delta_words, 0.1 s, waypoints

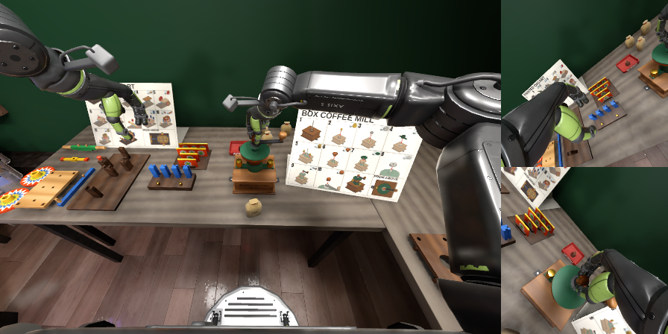R 15 336 450, 0 100 -1, -28 1 96, 17, tips 15 31 124, 24 61 125, 7 63 125, -9 40 62, -21 39 56. L -290 235 358, 0 100 0, -2 0 -100, 48, tips 15 -15 124, 24 -78 125, 7 -78 125, -10 -40 66, -21 -39 60. Base. Head 0 47. Camera 557, 0 73 69, 100 0 0

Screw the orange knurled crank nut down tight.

R away 1 cw 15 close 15t500512497i499496499m499494497r500500499l500500501 L down 1 away 1 tipaway 0 close 1t500500500i500500500m500500499r500500499l501500500 B500500500 E498499
